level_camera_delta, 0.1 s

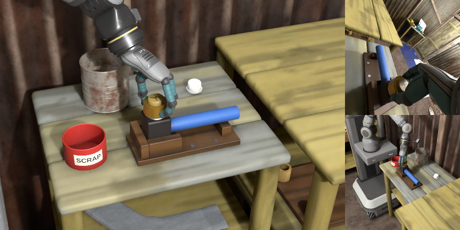R -26 564 807, -1 100 0, 82 1 -57, 37, tips 14 14 105, 15 65 105, 2 63 105. Base. Camera 666, 1 59 81, 100 -1 0

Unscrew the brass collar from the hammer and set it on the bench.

R499498501500434499485t504544480i502469489m502485495 B500500500
